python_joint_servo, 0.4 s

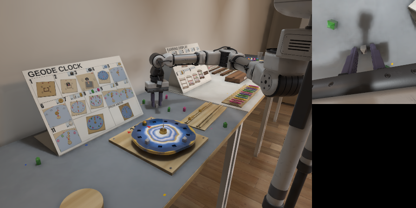R joints 33 93 -90 100 -87 89 86, 732 152 23, 1 -1 -100, 32 95 0, 28. Torso joints 601. Base. Camera -14 777 426, 71 -59 -38, -64 -77 1
arm.servo_j([0.574, 1.626, -1.579, 1.754, -1.526, 1.556, 1.510])
arm.gripper.move(0.028)
torso.move(0.601)
base.move(0.000, 0.000, 0.000)

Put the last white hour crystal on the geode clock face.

arm.servo_j([0.575, 1.624, -1.581, 1.756, -1.528, 1.554, 1.510])
arm.gripper.move(0.000)
